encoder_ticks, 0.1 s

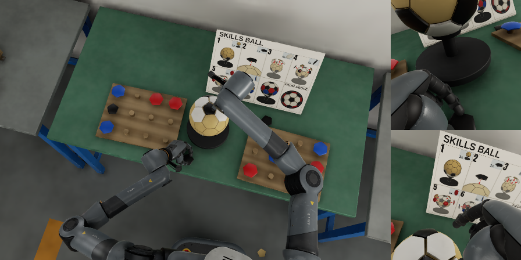R joints 81 23 -51 70 64 -95 87, 666 48 1062, -28 36 -89, 84 -37 -41, 61, tips 16 -6 123, 28 98 125, 6 44 75, -13 40 66. L joints 12 60 -40 120 45 -45 49, 503 154 800, -13 -38 -92, -98 20 6, 13, tips 17 -25 124, 25 -64 125, 6 -44 68, -13 -42 61. Torso joints 629. Base. Camera 103 66 2334, 32 4 -95, 13 -99 0
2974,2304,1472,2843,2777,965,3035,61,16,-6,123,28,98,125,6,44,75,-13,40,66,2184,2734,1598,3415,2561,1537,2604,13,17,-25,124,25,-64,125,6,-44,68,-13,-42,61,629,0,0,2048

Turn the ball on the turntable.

2992,2299,1410,2920,2702,957,3031,61,17,-6,123,28,98,125,6,44,75,-13,40,66,2184,2734,1598,3415,2561,1537,2604,0,17,-28,123,25,-61,124,6,-44,68,-13,-42,61,629,0,0,2048
